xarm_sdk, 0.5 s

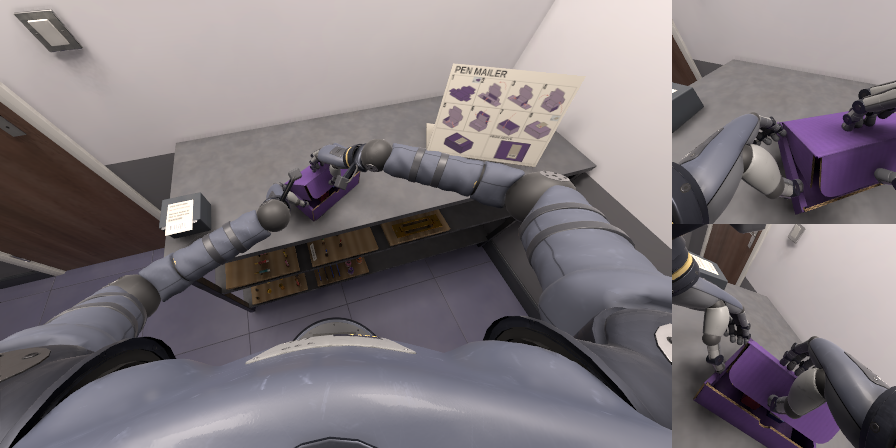R 589 10 936, 19 22 -96, 62 73 29, 49, tips 15 15 125, 21 79 125, 4 79 125, -13 76 121, -27 78 110. L 550 102 882, 42 -45 -79, -69 -72 4, 72, tips 15 -4 124, 21 -91 126, 4 -91 126, -13 -91 122, -27 -93 108. Base. Head -3 60. Camera 111 -4 1460, 50 -2 -87, -5 -100 0
right.set_servo_cartesian([588.6, 9.7, 936.1, 163.3, 0.2, 139.3])
right.set_gripper_position(436)
right.move_thumb(15.4, 14.9, 124.6)
right.move_index(20.8, 78.7, 125.4)
right.move_middle(3.8, 79.4, 125.2)
right.move_ring(-12.8, 75.8, 121.4)
right.move_little(-27.1, 77.8, 109.5)
left.set_servo_cartesian([550.0, 102.0, 882.3, 177.1, -38.1, -42.0])
left.set_gripper_position(640)
left.move_thumb(15.1, -3.6, 123.9)
left.move_index(21.0, -90.9, 125.6)
left.move_middle(3.9, -90.7, 125.6)
left.move_ring(-12.9, -91.3, 121.9)
left.move_little(-27.4, -92.7, 108.0)
base.move(0.0, 0.0, 0.0)
head.move(-3.0, 60.3)

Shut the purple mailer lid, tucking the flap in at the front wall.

right.set_servo_cartesian([595.1, 12.9, 929.5, 161.9, 0.0, 139.3])
right.set_gripper_position(276)
right.move_thumb(14.6, 23.2, 124.2)
right.move_index(20.8, 73.8, 125.5)
right.move_middle(3.8, 76.2, 125.1)
right.move_ring(-12.8, 72.5, 121.4)
right.move_little(-27.0, 74.5, 109.5)
left.set_servo_cartesian([550.5, 102.8, 866.0, 176.6, -36.6, -41.3])
left.set_gripper_position(650)
left.move_thumb(10.4, -4.3, 123.8)
left.move_index(17.0, -92.8, 125.4)
left.move_middle(3.9, -90.9, 125.6)
left.move_ring(-12.9, -91.1, 121.9)
left.move_little(-27.7, -92.3, 108.1)
base.move(0.1, 0.0, 0.0)
